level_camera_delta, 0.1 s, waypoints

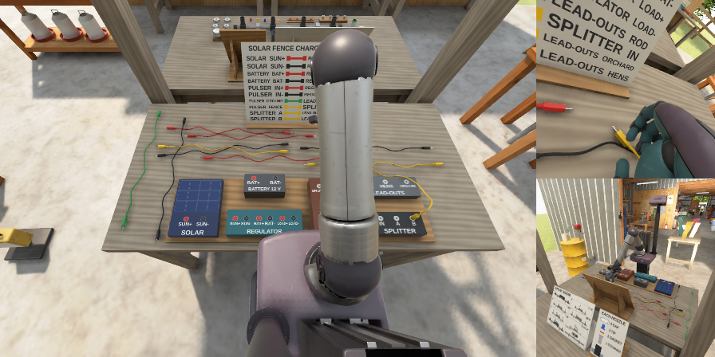R 273 741 557, 1 100 -1, 53 1 85, 13, tips 17 27 106, 17 66 108, 7 44 74, -10 41 66, -22 39 60. Base. Head 0 62. Camera 1643, 0 88 47, 100 0 0

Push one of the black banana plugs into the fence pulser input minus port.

R452499510501449501501t500499500i500500500m500500500r500500500l500500500 B500500500 E501499
